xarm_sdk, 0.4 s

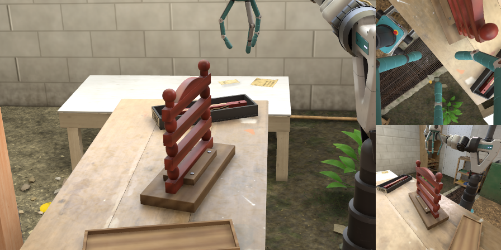R 345 -326 1123, 1 0 -100, 25 -97 1, 70, tips 0 -41 200, 35 20 199, -36 21 199. Base. Camera 494 1457 1612, 2 -92 -39, -100 0 -4
arm.set_servo_cartesian([345.1, -326.0, 1123.0, 179.6, -0.4, 14.3])
arm.set_gripper_position(339)
arm.move_thumb(0.0, -41.4, 199.6)
arm.move_index(35.3, 20.5, 199.4)
arm.move_middle(-35.9, 20.7, 199.3)
base.move(0.0, 0.0, 0.0)

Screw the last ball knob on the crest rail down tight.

arm.set_servo_cartesian([343.8, -325.2, 1122.9, 179.9, 0.1, 14.3])
arm.move_thumb(0.0, -41.0, 199.7)
arm.move_index(35.7, 20.6, 199.5)
arm.move_middle(-36.3, 20.8, 199.3)
base.move(-0.2, 0.0, 0.0)
